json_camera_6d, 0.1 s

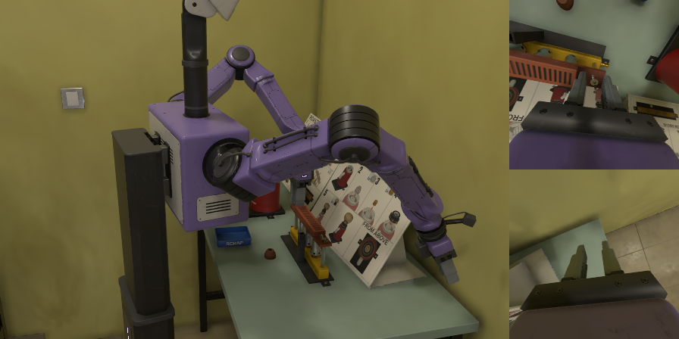R 477 256 1247, 43 83 34, 4 36 -93, 30. L 136 104 1623, -1 93 36, -29 -34 89, 30. Base. Camera 814, 1 -93 -36
{"right": {"position": [0.477, 0.256, 1.247], "rotation": [0.901, -0.417, -0.119, 0.045, 0.361, -0.931], "gripper": 0.030}, "left": {"position": [0.136, 0.104, 1.623], "rotation": [-0.957, 0.092, -0.274, -0.289, -0.344, 0.893], "gripper": 0.030}, "base": [0.000, 0.000, 0.000]}

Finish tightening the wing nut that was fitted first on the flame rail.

{"right": {"position": [0.477, 0.256, 1.248], "rotation": [0.901, -0.417, -0.119, 0.045, 0.361, -0.931], "gripper": 0.030}, "left": {"position": [0.136, 0.092, 1.619], "rotation": [-0.922, 0.127, -0.366, -0.387, -0.333, 0.860], "gripper": 0.030}, "base": [0.000, 0.000, 0.000]}
